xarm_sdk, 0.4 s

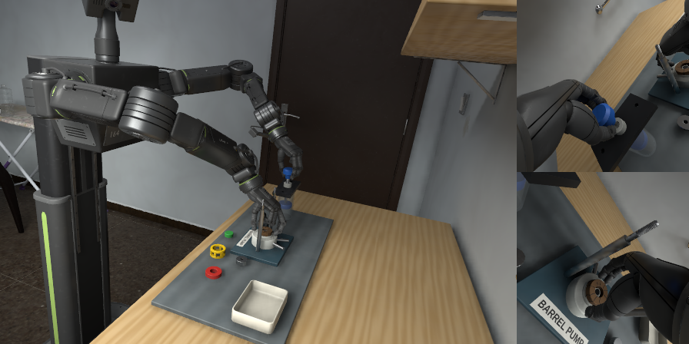R 570 -5 63, 1 -14 -99, 99 13 -1, 47, tips 12 9 105, 20 68 105, 5 69 105, -8 34 55, -18 32 50. L 571 185 163, 12 -4 -99, -93 34 -13, 19, tips 12 -22 104, 20 -55 105, 6 -52 105, -8 -36 47, -18 -35 42. Base. Camera 803 -817 503, -30 90 -32, 93 34 10
right.set_servo_cartesian([570.4, -4.8, 62.6, -179.6, 8.2, 97.8])
right.set_gripper_position(493)
right.move_thumb(12.3, 9.4, 104.9)
right.move_index(19.6, 68.3, 104.9)
right.move_middle(5.0, 69.1, 105.0)
right.move_ring(-8.3, 33.5, 55.2)
right.move_little(-18.0, 32.4, 49.6)
left.set_servo_cartesian([570.8, 184.7, 163.0, -172.5, 0.1, -109.9])
left.set_gripper_position(196)
left.move_thumb(12.5, -22.4, 104.0)
left.move_index(19.8, -55.4, 105.3)
left.move_middle(5.6, -51.7, 104.5)
left.move_ring(-8.4, -36.2, 47.1)
left.move_little(-18.2, -35.2, 42.4)
base.move(0.0, 0.0, 0.0)

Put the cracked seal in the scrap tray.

right.set_servo_cartesian([570.2, -4.8, 62.1, -179.8, 8.2, 97.8])
right.set_gripper_position(404)
right.move_thumb(12.3, 13.4, 103.9)
right.move_index(19.6, 63.3, 104.9)
right.move_middle(5.0, 64.1, 105.0)
right.move_ring(-8.3, 33.6, 54.9)
right.move_little(-17.8, 32.5, 49.2)
left.set_servo_cartesian([570.7, 184.9, 163.8, -172.5, 0.1, -110.0])
left.set_gripper_position(39)
left.move_thumb(13.7, -33.4, 101.6)
left.move_index(18.7, -47.2, 103.3)
left.move_middle(4.9, -47.9, 103.1)
left.move_ring(-8.6, -35.5, 47.0)
left.move_little(-17.9, -35.3, 42.3)
base.move(-0.1, 0.1, 0.0)
